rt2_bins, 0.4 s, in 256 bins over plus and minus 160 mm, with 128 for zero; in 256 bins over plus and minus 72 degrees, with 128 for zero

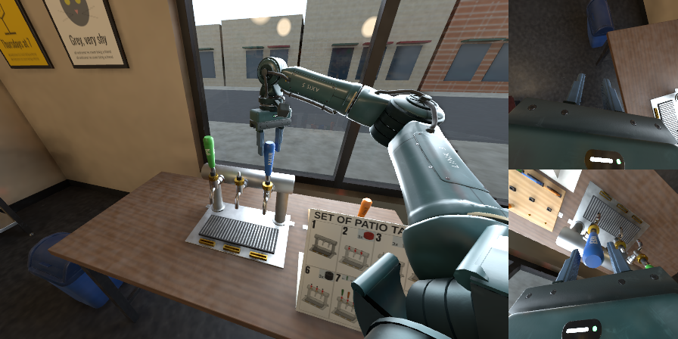R 509 -325 392, -1 0 -100, 3 100 0, 50. L 499 402 386, 51 19 -84, 33 -94 -1, 32. Base. Head -29 30. Camera 108 -44 605, 75 -42 -51, -49 -87 0

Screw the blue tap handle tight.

0 128 128 128 128 128 131 139 128 128 128 128 128 128 182 128 128 128 128 128
